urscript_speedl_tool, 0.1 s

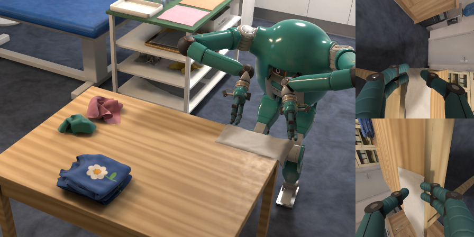R 269 1167 1782, -26 57 -78, 26 82 51, 22, tips 0 -20 146, 12 19 146, -12 19 147. L 499 1168 1671, -1 54 -84, -27 -81 -52, 21, tips 0 19 145, 12 -19 146, -12 -19 146. Base. Camera 1978, 1 55 84, 100 -2 0

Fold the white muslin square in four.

speedl(in_tool([-0.008, 0.031, -0.044, 0.00, 0.00, 0.00]), a=5) # right
rq_move(208) # right
set_thumb([0.000, 0.000, 0.000]) # right
set_index([0.000, 0.011, 0.000]) # right
set_middle([0.000, 0.009, 0.000]) # right
speedl(in_tool([0.026, -0.031, -0.036, 0.00, 0.00, 0.00]), a=5) # left
rq_move(207) # left
set_thumb([0.000, 0.015, 0.000]) # left
set_index([0.000, -0.011, 0.000]) # left
set_middle([0.000, -0.012, -0.001]) # left
set_base([0.000, 0.000, 0.00])
